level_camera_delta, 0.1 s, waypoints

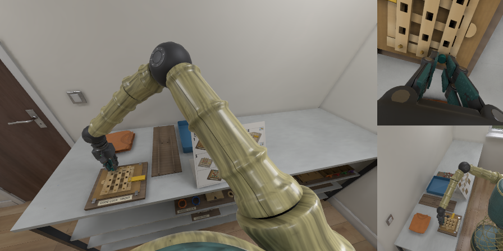R -426 600 433, 0 100 0, -98 0 -19, 19. Base. Camera 1500, 0 60 80, 100 0 0

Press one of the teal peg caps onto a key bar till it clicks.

R500498500500500499503 B500500500
